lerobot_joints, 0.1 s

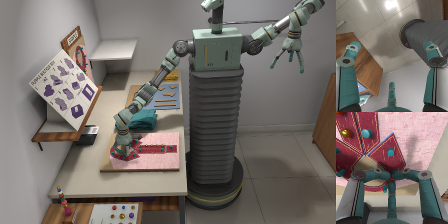R joints 25 40 4 69 72 -123 57, 450 -568 55, 0 -8 -100, 85 -52 4, 14, tips 0 -13 132, 11 7 132, -16 9 132. L joints -4 127 24 125 -80 99 -79, 308 330 481, 0 0 -100, 0 -100 0, 142, tips 0 82 147, 71 -41 147, -71 -41 147. Torso joints 480. Base. Camera 1599 -279 1073, -84 -2 -55, 1 100 -5
{"right_j1.pos": 25.0, "right_j2.pos": 39.9, "right_j3.pos": 4.2, "right_j4.pos": 69.1, "right_j5.pos": 72.0, "right_j6.pos": -122.9, "right_j7.pos": 56.7, "right_grip.pos": 10, "right_thumb_x.pos": 0.0, "right_thumb_y.pos": -13.2, "right_thumb_z.pos": 132.4, "right_index_x.pos": 11.3, "right_index_y.pos": 6.7, "right_index_z.pos": 132.4, "right_middle_x.pos": -15.6, "right_middle_y.pos": 8.9, "right_middle_z.pos": 131.9, "left_j1.pos": -3.7, "left_j2.pos": 127.3, "left_j3.pos": 24.3, "left_j4.pos": 125.2, "left_j5.pos": -79.5, "left_j6.pos": 99.2, "left_j7.pos": -78.5, "left_grip.pos": 100, "left_thumb_x.pos": 0.0, "left_thumb_y.pos": 82.0, "left_thumb_z.pos": 146.6, "left_index_x.pos": 71.1, "left_index_y.pos": -41.0, "left_index_z.pos": 146.5, "left_middle_x.pos": -71.1, "left_middle_y.pos": -41.0, "left_middle_z.pos": 146.5, "t1.pos": 480.5, "forward.pos": 0.0, "left.pos": 0.0, "turn_left.pos": 0.0}

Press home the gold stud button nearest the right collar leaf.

{"right_j1.pos": 16.3, "right_j2.pos": 39.5, "right_j3.pos": 7.7, "right_j4.pos": 83.0, "right_j5.pos": 82.1, "right_j6.pos": -132.7, "right_j7.pos": 68.8, "right_grip.pos": 7, "right_thumb_x.pos": 0.0, "right_thumb_y.pos": -9.7, "right_thumb_z.pos": 132.1, "right_index_x.pos": 7.8, "right_index_y.pos": 4.9, "right_index_z.pos": 132.0, "right_middle_x.pos": -15.5, "right_middle_y.pos": 9.0, "right_middle_z.pos": 132.2, "left_j1.pos": -3.6, "left_j2.pos": 127.3, "left_j3.pos": 24.3, "left_j4.pos": 125.2, "left_j5.pos": -79.5, "left_j6.pos": 99.2, "left_j7.pos": -78.5, "left_grip.pos": 100, "left_thumb_x.pos": 0.0, "left_thumb_y.pos": 82.0, "left_thumb_z.pos": 146.6, "left_index_x.pos": 71.1, "left_index_y.pos": -41.0, "left_index_z.pos": 146.5, "left_middle_x.pos": -71.1, "left_middle_y.pos": -41.0, "left_middle_z.pos": 146.5, "t1.pos": 480.5, "forward.pos": -0.1, "left.pos": 0.0, "turn_left.pos": 0.0}
